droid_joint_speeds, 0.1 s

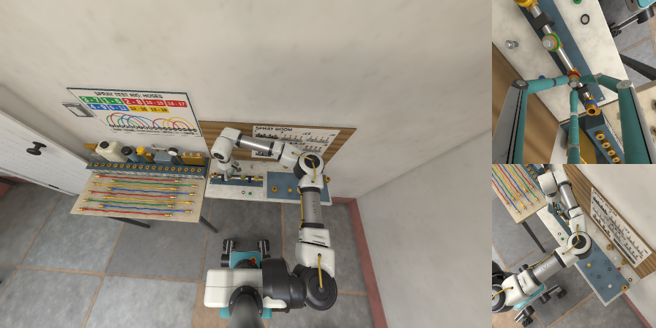R joints 99 11 -91 82 -90 89 135, 538 104 92, 7 0 -100, -45 89 -3, 23, tips 0 -18 200, 15 8 200, -16 9 199. Torso joints 281. Base. Camera 126 -3 979, 47 1 -88, 1 -100 0

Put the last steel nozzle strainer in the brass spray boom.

[0.13, 0.04, -0.02, -0.01, 0.13, 0.03, -0.05, 0.87, 0.000, 0.000, 0.000, 0.000, 0.000, 0.000, 0.000, 0.000, 0.000, 0.005, 0.000, 0.000, 0.00]
